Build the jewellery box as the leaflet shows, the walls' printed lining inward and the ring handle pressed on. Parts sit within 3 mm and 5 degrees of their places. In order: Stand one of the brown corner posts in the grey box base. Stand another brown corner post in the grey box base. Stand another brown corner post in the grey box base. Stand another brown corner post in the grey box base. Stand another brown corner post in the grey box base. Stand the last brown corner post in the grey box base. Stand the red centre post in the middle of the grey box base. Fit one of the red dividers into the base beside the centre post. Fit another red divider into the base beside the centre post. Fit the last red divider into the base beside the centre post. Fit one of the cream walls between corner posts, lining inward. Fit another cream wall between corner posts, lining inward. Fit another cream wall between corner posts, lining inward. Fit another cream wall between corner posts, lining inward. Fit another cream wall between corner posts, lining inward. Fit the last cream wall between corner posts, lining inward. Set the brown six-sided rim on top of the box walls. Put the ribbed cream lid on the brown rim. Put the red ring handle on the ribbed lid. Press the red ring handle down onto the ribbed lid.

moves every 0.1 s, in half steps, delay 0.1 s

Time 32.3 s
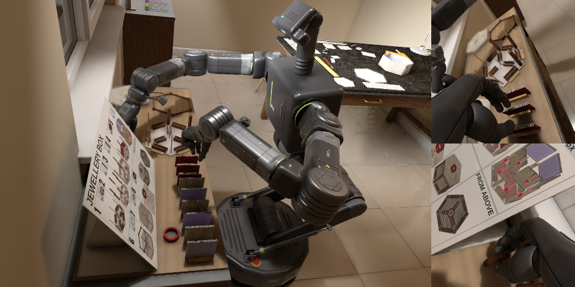C537 R444683466500600501442500418008t515535625i524558626m506558626r490540566l478539560e497639554 L507664439500600500541500409020t515471624i523436625m506436625r490460566l478460560e571621364

Rt500505498i499499499m500499499
R501502502t500508497i499499499m500498498r500500498l501500498
Ri499500499r500500497l501500497
Rt500506498r500500497
Rr500500497l500500497
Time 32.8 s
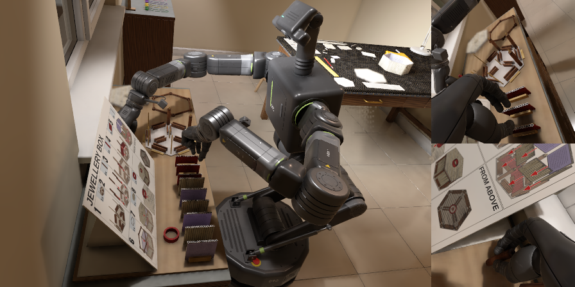C537 R444684466500600501442500418006t515536625i524557625m506558625r490540564l479539557e497640554 L507664439500600500541500409020t515471624i523436625m506436625r490460566l478460560e571621364

hold
R501490502
R501472502r500501498l500501499
R501448502e498470499
R504424501e497456497
R512412503
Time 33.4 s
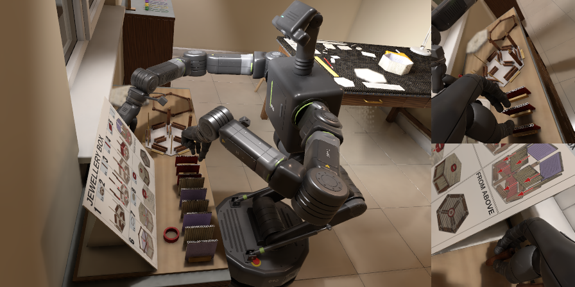C537 R444680466500600501442500418006t515536624i524557625m506558625r490540561l478540555e497637554 L507665439500600500541500409020t515471624i523436625m506436625r490460566l478460560e571621364

R526410505
R547422511
R572438516
R594460522e505478551
R606480523e507486552
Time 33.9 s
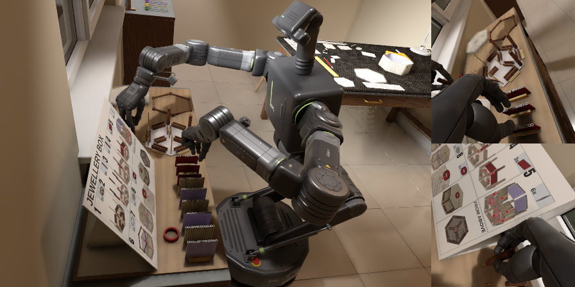C537 R453661468500600500442500418006t515536624i524557625m506558625r490541560l478540555e497628559 L507665439500600500541500409020t515471624i523436625m506436625r490460566l478460560e572621364

R610496522501500498500e508494548
R608502521e506498537
R595502518e505498528
R571500513
R545500508
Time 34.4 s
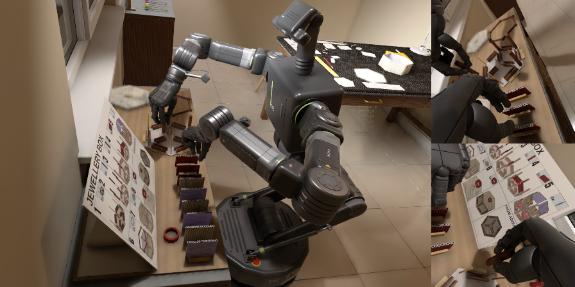C537 R478659472500600500442500419006t515536624i524557625m506558625r490540560l478540555e499625570 L507665439500600500541500409020t515471624i523436625m506436625r490460566l478460560e571621364

hold
hold
R501498502
hold
hold
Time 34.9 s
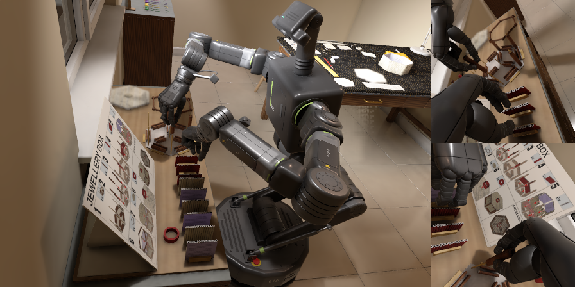C537 R484659473500600501442501418006t515536624i524557625m506558625r490541560l478540555e499625571 L507664439500600500541500409020t515471624i523436625m506436625r490460566l478460560e571621364

R503502503496500501500
R503506505491500502500
R503510505
R501510502
R501510502
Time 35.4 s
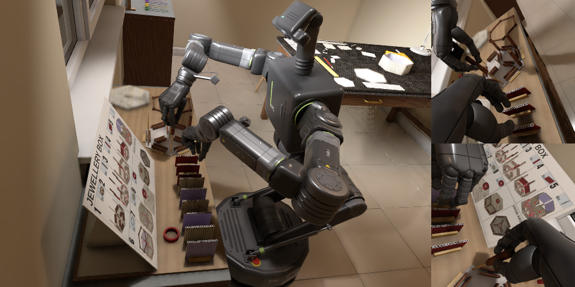C537 R484660473499600497442497418006t515536624i524557625m506558625r490541560l478540555e499627573 L507664440500600500541500409020t515471624i523436625m506436625r490460566l478460560e571621364

R501510502
R501510502
hold
hold
hold
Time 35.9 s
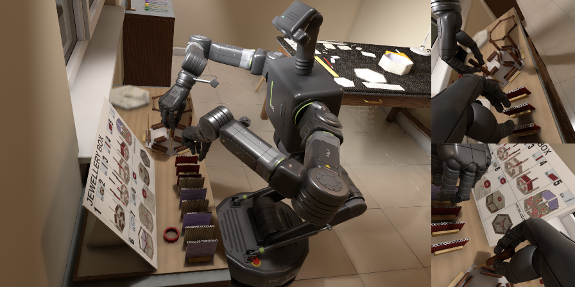C537 R484663473500600497442497418006t515536624i524557625m506558625r490541560l478540555e499629573 L507664439500600500541500409020t515471624i523436625m506436625r490460566l478460560e571621364

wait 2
R501518502
R501542502
R501568502
R501576502e505540505
R501572502e505536505
R501558502t499504499r500501499e505530504
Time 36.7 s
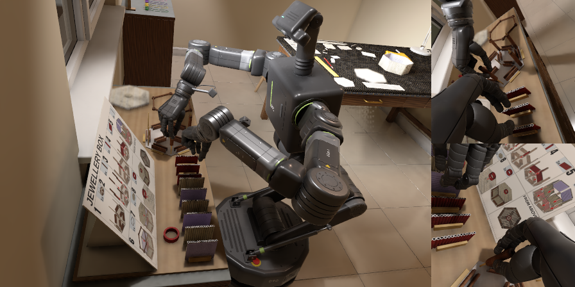C537 R484674473500600497442497418006t515536624i524557625m506558625r490541560l478540555e500635574 L507664439500600500541500409020t515471624i523436625m506436625r490460566l478460560e571621364

R502536501t500501500i500499500m500499500r500501500
R502516501t500499500i500501500m500501500r500499500
R502504501t500499500i500502500m500502500r500499500
R501500502t500498500i500502500m500502500
Rt500498500i500503500m500503500
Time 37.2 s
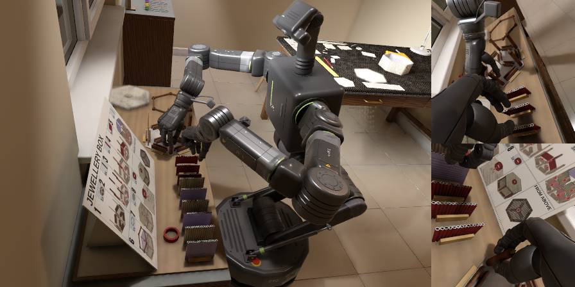C537 R484683473499600497442497418009t515535625i524558626m506559625r490540560l478540555e501640574 L507664439500600500541500409020t515471624i523436625m506436625r490460566l478460560e572621364

Rt500494500i500506500m500505500r500500501l500500501
Rt500490500i500510500m500510500r500500502l500500502
Rm500508500
Rr500500502l500500502
Rr500500502l500500502
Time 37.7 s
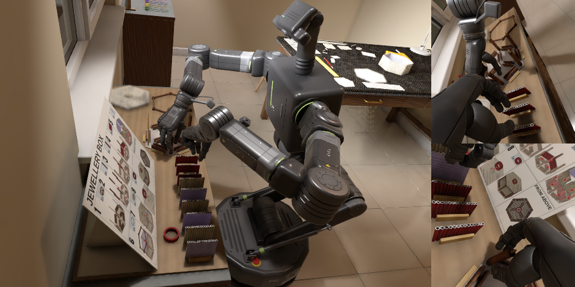C537 R484683473500600497442497418028t515526625i524568626m506569625r490540562l478540556e501640574 L507664439500600500541500409020t515471624i523436625m506436625r490460566l478460560e571621364

R501494502t500505500i500496500m500497500r500500504l501499503
R501480502i500495500m500495500
R501458502i500495500
R502430501t500504499m500499499
R496412501501496504500t500501500m500498500
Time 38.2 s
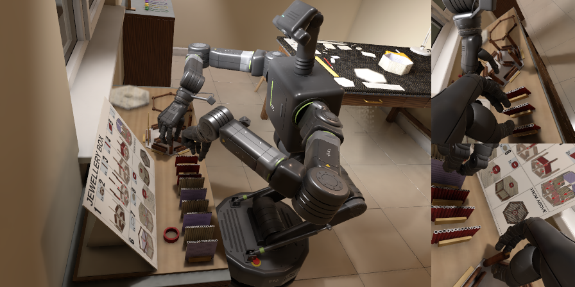C537 R484678474500600497442497419021t515529625i524565626m506566625r490540566l479539560e500638574 L507664439500600500541500409020t515471624i523436625m506436625r490460566l478460560e571621364

R467424499504484516500
R437450501507472529500t500499500e497466495
R417478500510464538500e499480498
R408492502511460544500e499492498
R407500499511460544500e499502496
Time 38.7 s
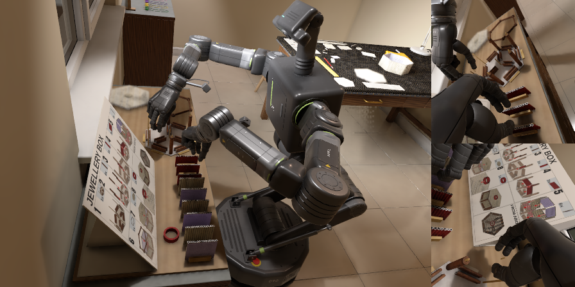C537 R470665473480598500460492409019t515530624i524564626m506564625r490540566l479539560e500629573 L507665439500600500541500409020t515471624i523436625m506436625r490460566l478460560e571621364

R408504502511460544500e499506496
R411510500510458546500e499510496
R419522501511458544500
R428536499511460544500
R440544498510464540500
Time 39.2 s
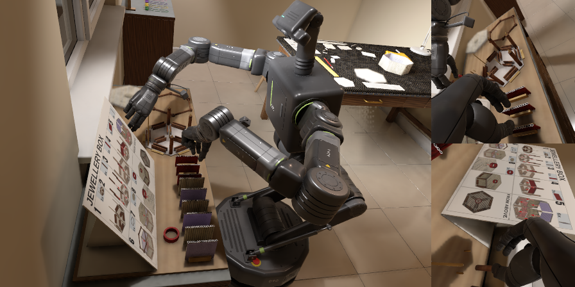C537 R445669473443582495501494400019t515530624i524564626m506564625r490540566l479539560e499632571 L507665439500600500541500409020t515471624i523436625m506436625r490460566l478460560e571621364

R457544499507472533500
R473532501504480522500
R489516501503490511500
R498504501501496504500
hold
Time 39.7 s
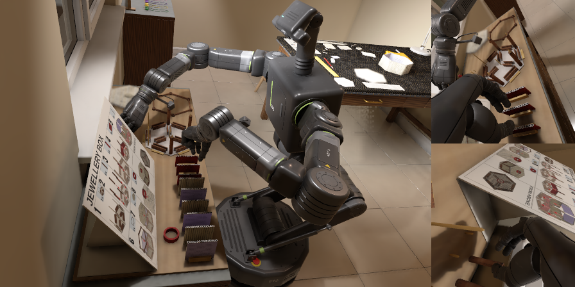C537 R438676472432572489516500401019t515530624i524564626m506564625r490540566l479539560e499636571 L507664440500600500541500409020t515471624i523436625m506436625r490460566l478460560e572621364

R501498502
hold
R498502501
R487510501
R478520498
R470528496
